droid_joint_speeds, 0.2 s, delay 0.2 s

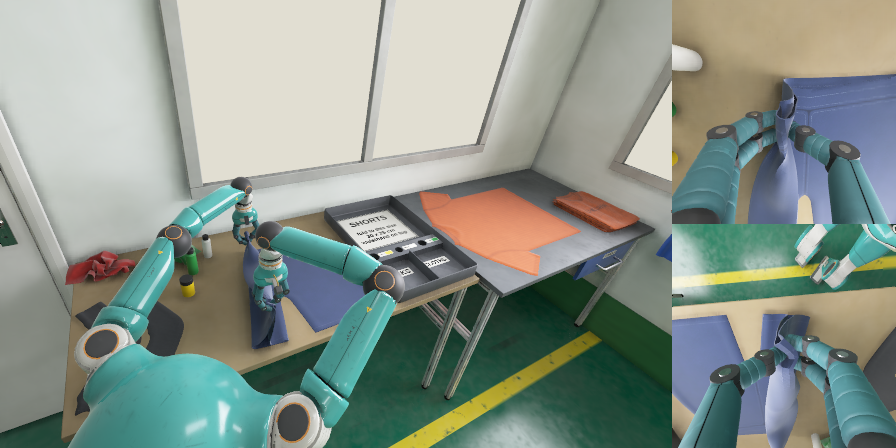R joints 150 53 -80 108 123 -93 -46, 398 -22 973, -1 0 -100, -69 72 1, 0, tips 0 -5 142, 12 8 145, -12 7 145. L joints 135 44 -96 31 -71 92 -35, 723 235 901, 9 0 -100, 64 -76 5, 2, tips 0 7 142, 12 -11 145, -12 -12 145. Torso joints 300. Base. Camera -245 -349 1727, 81 20 -55, 30 -95 8

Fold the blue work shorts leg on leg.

[0.01, -0.01, 0.00, 0.01, 0.01, 0.00, 0.02, 1.00, 0.000, 0.000, 0.000, 0.000, 0.000, 0.000, 0.000, 0.000, 0.000, 0.01, 0.06, 0.00, 0.10, 0.00, -0.02, 0.04, 1.00, 0.000, 0.000, 0.000, 0.000, 0.000, 0.000, 0.000, 0.000, 0.000, 0.000, 0.044, -0.081, 0.06]
